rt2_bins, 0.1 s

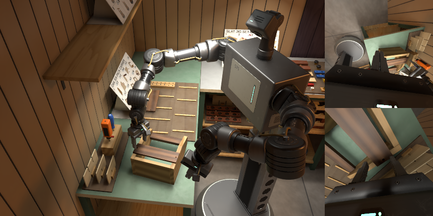R 605 -143 181, 5 2 -100, 89 46 5, 62. L 499 223 310, 21 -24 -95, 62 -72 32, 0. Base. Camera 822 851 1264, -25 -72 -65, -93 36 -3

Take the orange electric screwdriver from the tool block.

0 131 122 129 131 124 100 111 128 128 128 128 128 128 243 128 128 128
